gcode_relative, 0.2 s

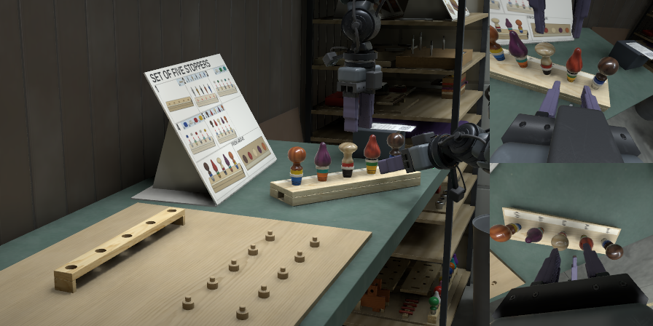R 426 -116 144, 0 0 -100, -51 -86 0, 45. L 350 -99 62, 69 -62 -36, -67 -74 0, 43. Base. Camera 370 1478 439, 18 -96 -23, -98 -18 -1

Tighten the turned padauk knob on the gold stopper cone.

T1 G91 G1 X-3.4 Y-3.1 Z0.1 A-0.1 B0.0 C22.6 S44.6
